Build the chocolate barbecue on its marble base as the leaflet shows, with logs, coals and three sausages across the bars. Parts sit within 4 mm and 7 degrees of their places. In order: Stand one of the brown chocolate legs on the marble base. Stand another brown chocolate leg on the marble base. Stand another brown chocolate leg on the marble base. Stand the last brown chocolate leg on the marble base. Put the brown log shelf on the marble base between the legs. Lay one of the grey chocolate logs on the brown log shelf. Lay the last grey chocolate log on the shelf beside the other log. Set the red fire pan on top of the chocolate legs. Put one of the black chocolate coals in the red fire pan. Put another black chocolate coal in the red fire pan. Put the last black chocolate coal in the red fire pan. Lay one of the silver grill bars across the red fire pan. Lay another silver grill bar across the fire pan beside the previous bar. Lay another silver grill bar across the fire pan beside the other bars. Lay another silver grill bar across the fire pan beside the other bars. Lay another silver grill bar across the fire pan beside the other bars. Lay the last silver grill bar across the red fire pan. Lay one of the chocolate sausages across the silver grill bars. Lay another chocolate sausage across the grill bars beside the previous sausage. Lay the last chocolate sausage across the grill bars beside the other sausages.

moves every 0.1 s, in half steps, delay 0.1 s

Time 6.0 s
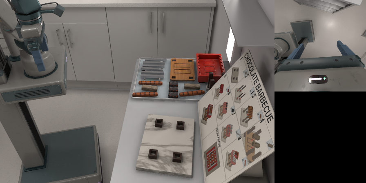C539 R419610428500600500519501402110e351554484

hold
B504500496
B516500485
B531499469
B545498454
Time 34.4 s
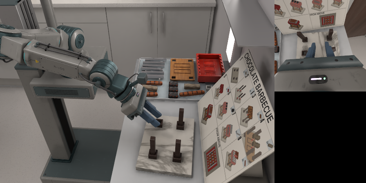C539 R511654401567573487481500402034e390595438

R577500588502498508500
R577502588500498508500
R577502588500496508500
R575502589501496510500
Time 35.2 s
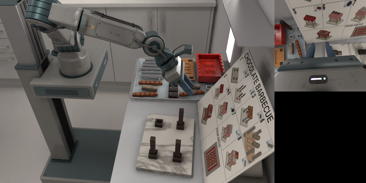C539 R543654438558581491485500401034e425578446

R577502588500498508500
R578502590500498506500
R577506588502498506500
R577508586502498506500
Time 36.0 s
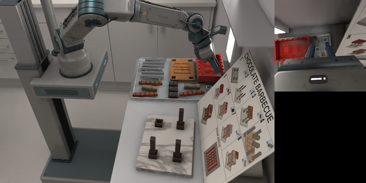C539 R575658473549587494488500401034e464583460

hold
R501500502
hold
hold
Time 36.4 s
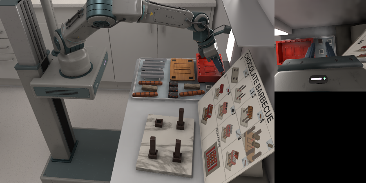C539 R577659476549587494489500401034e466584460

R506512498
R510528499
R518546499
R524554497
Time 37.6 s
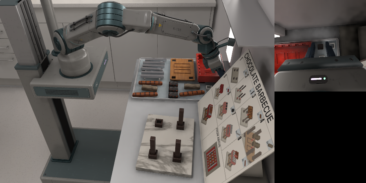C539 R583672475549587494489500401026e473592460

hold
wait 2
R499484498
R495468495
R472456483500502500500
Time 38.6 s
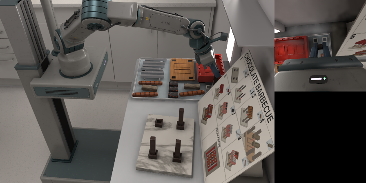C539 R571663468549587494487500401015e462585457

R404484448
R405488446501502502500
R407488443500502500500
R410486440500502500500
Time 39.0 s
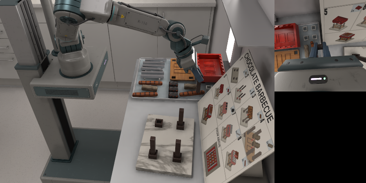C539 R551659457549587493485500401015e443577453

R412486438500504500500
R416486432
R419484428501504502500
R422484424
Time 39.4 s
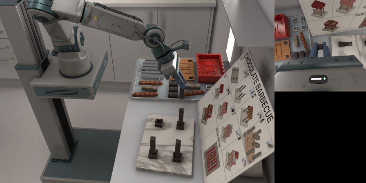C539 R533656444549587492483500401015e425574451

R426486421500504500500
R428492423
R433500428500502500500
R450508448
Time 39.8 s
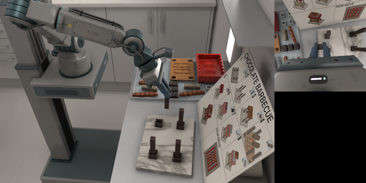C539 R518654429549587491481500402015e408576448

R468512468500502500500
R486508487
R495504497
hold
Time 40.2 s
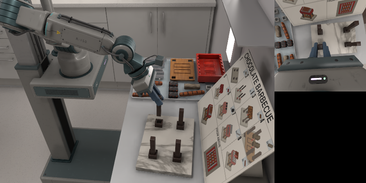C539 R512655423549587490480500402015e401579446

R500500500
R500502500
R500514500
R500530500
R500536500
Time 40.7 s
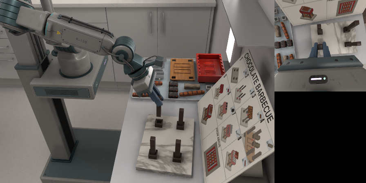C539 R512657423549587490480500402015e401579446

R502536499
R500532500
R500528500
R498526501
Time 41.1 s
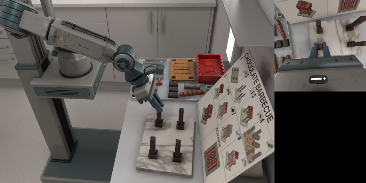C539 R512664422549587490480500402015e403581445

R500524500
R501516502
hold
hold
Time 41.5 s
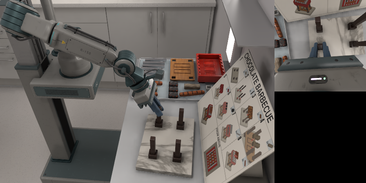C539 R512668423549587490480500402015e404582444

hold
R500504500502500501516
hold
R500502500
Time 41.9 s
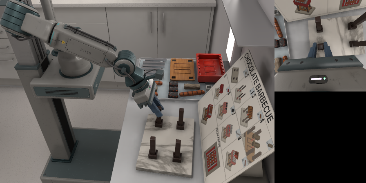C539 R512669423549587491480501402031e404582444

hold
R494490502
R488478501
R487460512501500502500
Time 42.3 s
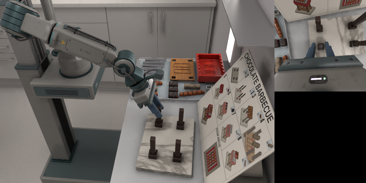C539 R511668423548587491480501402031e404582444

R492444529502498506500
R508444556501498510500
R525464580502498514500
R539490599502498516540
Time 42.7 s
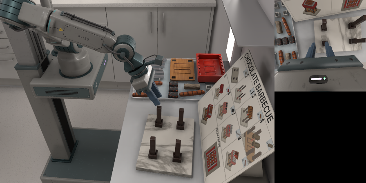C539 R511657430544589492481500402031e402577448

R542506602502498516540e571474521
R540516603502496516540e574480518
R540520603502496516526e580486519
R540522603503496518500
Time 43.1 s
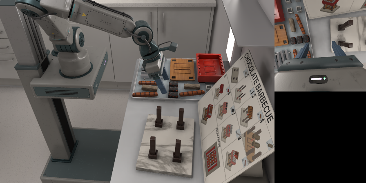C539 R520659454532594494483500401092e420569455

R540522603503498518500
R539520601503498518500
R540520603503496518500
R540522603503496518500
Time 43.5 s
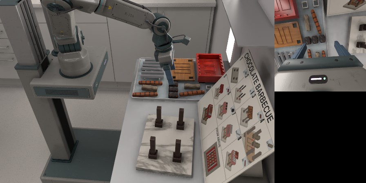C539 R527663472521598496484500401092e434569458

R540522603502498516500
R540522603502498514500
R539522601502498514500
R539524599502498514500
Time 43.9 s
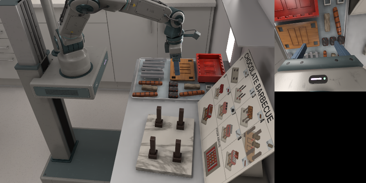C539 R536668493510599498487499401092e453573463

R538528595504498513500
R529528581503498512500
R520524555503498510500
R511514530
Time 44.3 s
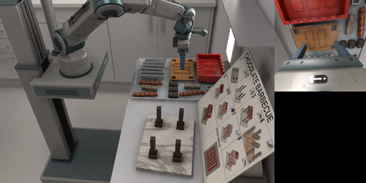C539 R543673511501600500488500401092e471580470

R503506512501500502500
R501500502
hold
hold
R500512500
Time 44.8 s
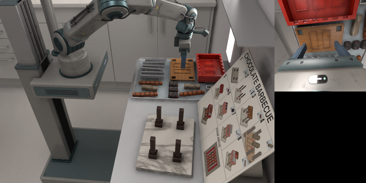C539 R544675514499600500488500401092e475582472

R500524500
R498538501
R498544501
R498538501
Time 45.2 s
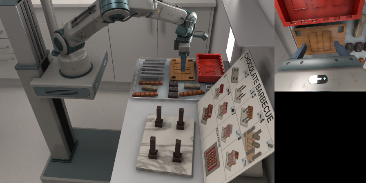C539 R544680514499600500488500401092e476584471

R500526500
hold
hold
hold
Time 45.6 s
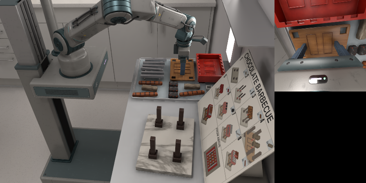C539 R544684514499600500488500401092e478586471

R500500500500500500482
hold
hold
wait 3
R499484498
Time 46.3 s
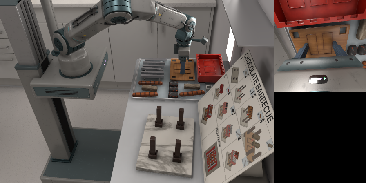C539 R544684514499600500488500401080e478586471

R497468490
R493448467
R485440440
R481442418500502500500
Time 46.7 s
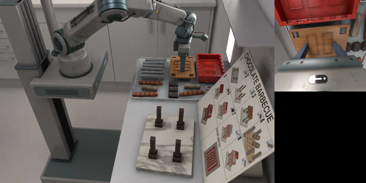C539 R543677510499600500488500401080e475584470

R479454410
R477464407500502500500
R476470403
R476470403500502500500
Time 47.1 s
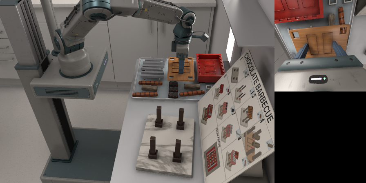C539 R538668491499600500487500401080e463579463

R476472403
R476474403500502500500
R476474403500502500500
R476474403500504500500
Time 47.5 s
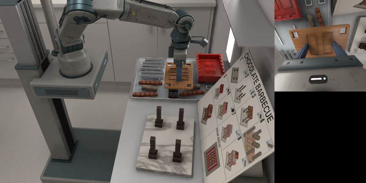C539 R533663471500600501486501401080e452578456

R478474402
R476474403498502501500
R476474403498502501500
R476474403
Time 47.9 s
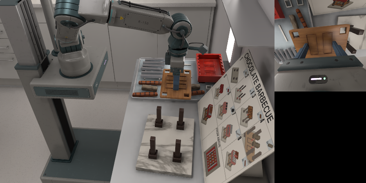C539 R528657451499600500484500401080e443579451

R476474403500502500500
R476476403500504500500e484510486
R478476402e488512487
R476480401e493518481
